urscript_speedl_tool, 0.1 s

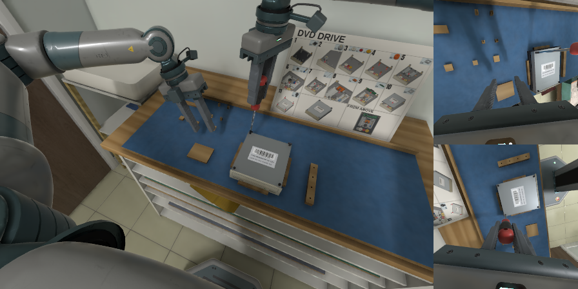R 110 314 432, -1 100 -1, -72 -1 -69, 33. L -43 431 430, 37 92 -16, 84 -40 -38, 50. Camera 509, 0 77 64, 100 0 0

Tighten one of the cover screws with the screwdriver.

speedl(in_tool([0.004, -0.003, -0.010, 0.03, 0.06, -1.54]), a=5) # right
rq_move(210) # right
speedl(in_tool([0.000, 0.000, 0.000, 0.00, 0.00, 0.00]), a=5) # left
rq_move(155) # left
